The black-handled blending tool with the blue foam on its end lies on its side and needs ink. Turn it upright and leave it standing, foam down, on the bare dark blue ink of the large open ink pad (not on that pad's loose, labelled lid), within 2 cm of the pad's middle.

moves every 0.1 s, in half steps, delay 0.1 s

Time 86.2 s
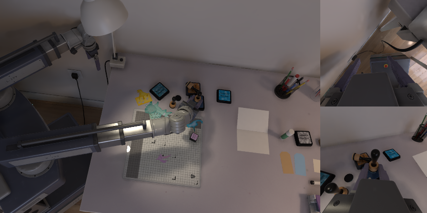C564 R563759386547552571583501444028e509727336 L433789450500600500562500422080e413727435

R503520504490500506500
R501512503494500503500
R501506503496500503500
hold
hold
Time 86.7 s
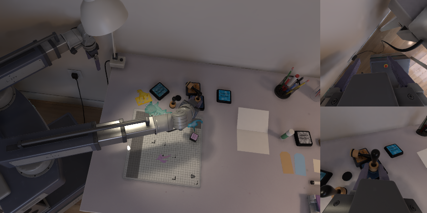C564 R564764387544559567583501444028e512727340 L433789450500600500562500422080e413727435

R498498499
hold
hold
R500498500500500500520
hold
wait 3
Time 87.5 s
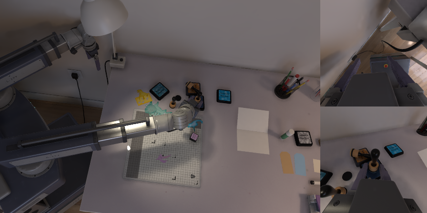C564 R564764387544559567583501444043e512727339 L433789450500600500562500422080e413727435

hold
R498498499501500498532
R491492491504500497500
R483484477507500495500
R475476463511500492500
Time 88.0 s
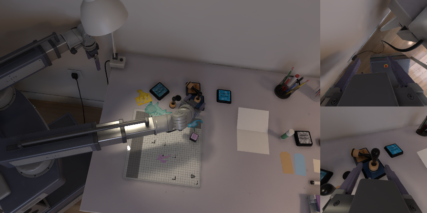C564 R562763385545557568583501444075e510727337 L433789450500600500562500422080e413727435

R470468451514500492500
R464464445515500490500
R462460442516500488500
R465464448515500490500
R471470458514500492500
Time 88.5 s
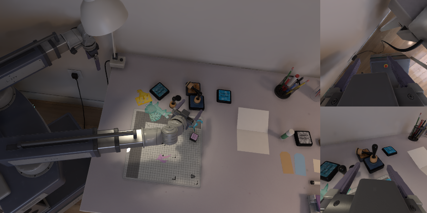C564 R554755372549545575583501444080e498727323 L433789450500600500562500422080e413727435

R483482477
hold
hold
R500498500
hold
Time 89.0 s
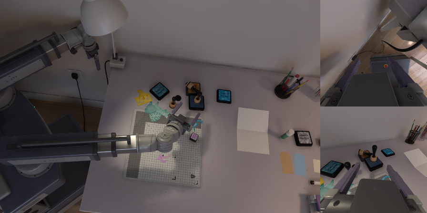C564 R552753369550541576583501444080e496727320 L433789450500600500562500422080e413727435

hold
hold
hold
hold
hold
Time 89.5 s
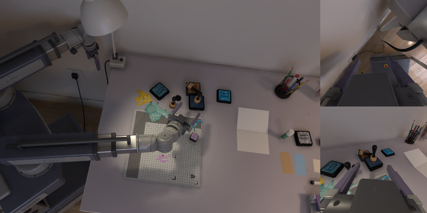C564 R552753369550541576583501444080e496727320 L433789450500600500562500422080e413727435

done
